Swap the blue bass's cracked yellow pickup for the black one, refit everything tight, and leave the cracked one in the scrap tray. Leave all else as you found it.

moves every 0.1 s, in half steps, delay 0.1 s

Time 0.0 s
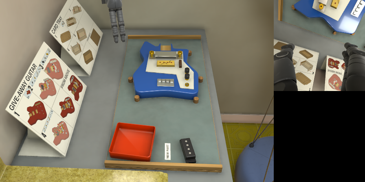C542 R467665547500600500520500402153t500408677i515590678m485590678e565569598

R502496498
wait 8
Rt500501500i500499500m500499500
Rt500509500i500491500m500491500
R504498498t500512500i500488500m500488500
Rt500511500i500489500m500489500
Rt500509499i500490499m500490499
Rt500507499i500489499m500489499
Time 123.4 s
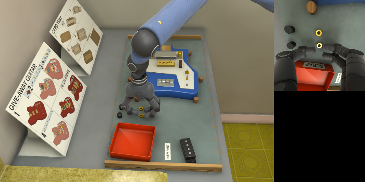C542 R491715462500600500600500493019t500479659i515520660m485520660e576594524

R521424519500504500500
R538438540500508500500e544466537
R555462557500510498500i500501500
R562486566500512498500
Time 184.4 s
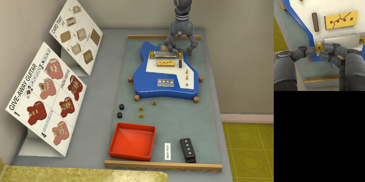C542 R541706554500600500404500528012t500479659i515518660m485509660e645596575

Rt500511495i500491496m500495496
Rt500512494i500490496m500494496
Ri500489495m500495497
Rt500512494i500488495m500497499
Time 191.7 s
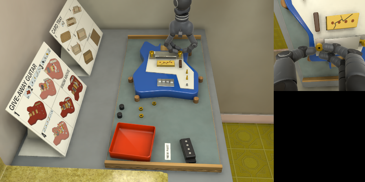C542 R541706554501600500400501507010t500480659i515517660m485508660e644598576

R496496498500410502500t500509496i500494498m500497497e494488494
R496496496500402502500t500507497
R494496496500402500500t500508497i500493498m500498499e490486491
R494498494500406500500i500492497m500498500
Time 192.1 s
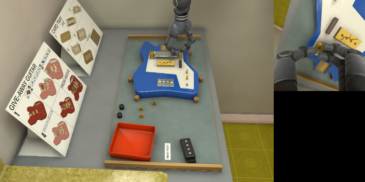C542 R540706554500600500421500439008t500481659i515518660m485505657e643594574

R496498494500410500500m500499500
R498498494498412500500
R498498492498410500500
R499498490500404502500
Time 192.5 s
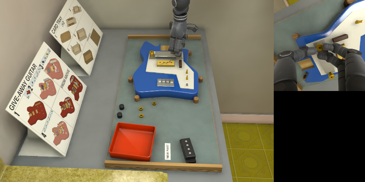C542 R539706553500600500477500403007t500482659i515518661m485504657e642592573

R501498490500402502500e496488494
R503498490500402502500e496484492
R505498490500402500500e496484492
R504498492500402500500e498484492
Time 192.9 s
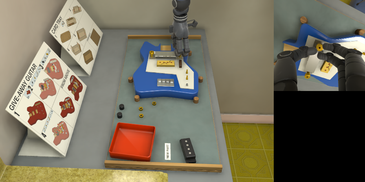C542 R539706552500600500541500409007t500482659i515518661m485504657e642588571

R506498492500404500500e496486492
R508498492498402500500e500486494
R508498494498402500500e500486494
R508498496500402502500e504486494
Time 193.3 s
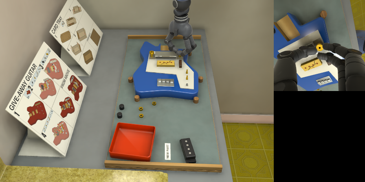C542 R540706551500600500595500468007t500482659i515518661m485504657e642584569

R510498497500402502500e502484492
R510498499500402500500e501482490
R510498501500402500500e499484490
R510498503500404500500e499484490
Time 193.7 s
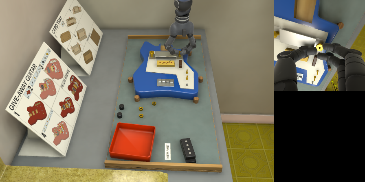C542 R541706551500600500595500532007t500482659i515518661m485504657e642579566

R508498502498404500500e499482490
R508498504498406500500e498488492
R506498504500412500500t500504497i500494497e500500500
R504498504500438500500t500501499i500498499e501518512
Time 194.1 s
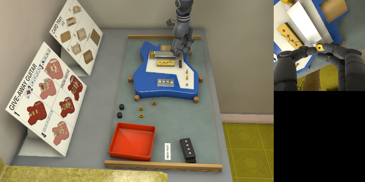C542 R542706551500600500551500586007t500481659i515517661m485504657e642576564

R504498502500466500500t500499500i500501500m500501500e505532520
R502498500500496500500t500498500i500503500m500503500e505538522
R500498496500526500500t500497500i500505500m500504500e501532518
R498498494502560500500t500496500i500506500m500506500
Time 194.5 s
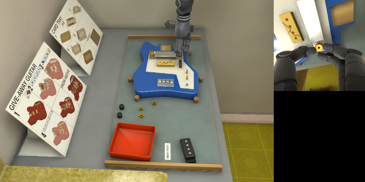C542 R542706552500600499551500586013t500479659i515520661m485507657e644581568

R498498492502582500500t500495500i500503500m500513502
R496496492500594500500t500498499i500500499m500512502e493524510
R496496494500598500500t500501499e494522508
R494496494502598500500m500505501
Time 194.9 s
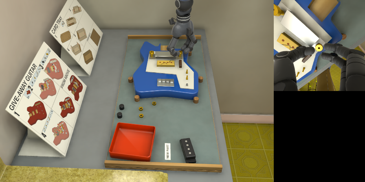C542 R541706551500600500595500532022t500476659i515522660m485519659e644586570

R496498496502598498500i500499500
R496498498500598498500e493522510
R494498498500598500500
R494496498502598500500
